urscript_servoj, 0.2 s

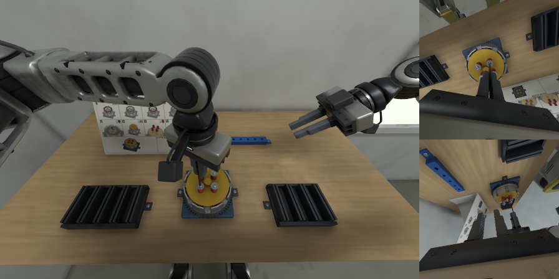R joints 80 78 -78 107 134 -70 111, 390 -230 1050, 0 77 -64, -100 0 0, 22. L joints 94 20 -85 123 97 -93 -108, 288 22 1016, 0 0 -100, 52 85 0, 4. Torso joints 429. Base. Head 0 47. Camera 119 0 1301, 68 0 -73, 0 -100 0
servoj([1.3959, 1.3693, -1.3659, 1.8748, 2.3422, -1.2229, 1.9384]) # right
rq_move(203) # right
servoj([1.6439, 0.3524, -1.4776, 2.1507, 1.6918, -1.6308, -1.8856]) # left
rq_move(245) # left
set_torso([0.429])
set_base([0.000, 0.000, 0.0000])
set_head([0.0016, 0.8207])

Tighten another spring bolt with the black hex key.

servoj([1.3937, 1.3688, -1.3732, 1.8735, 2.3421, -1.2168, 1.9312]) # right
servoj([1.6310, 0.3493, -1.4836, 2.1540, 1.6755, -1.6286, -2.0429]) # left
rq_move(254) # left
set_torso([0.432])
set_base([0.000, 0.000, 0.0001])
